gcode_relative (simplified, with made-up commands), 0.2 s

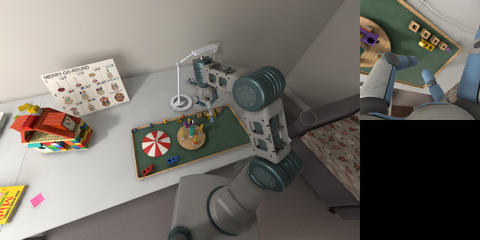R 562 93 927, 10 -24 -97, 24 -94 25, 18, tips 0 -19 158, 124 0 138, 0 18 157, -124 0 138. Base. Head 8 55. Camera 12 173 1525, 57 8 -82, 14 -99 0

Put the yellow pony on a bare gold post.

G91 G1 X6.0 Y-7.2 Z-5.0 A2.4 B-4.6 C-17.7 S18.5
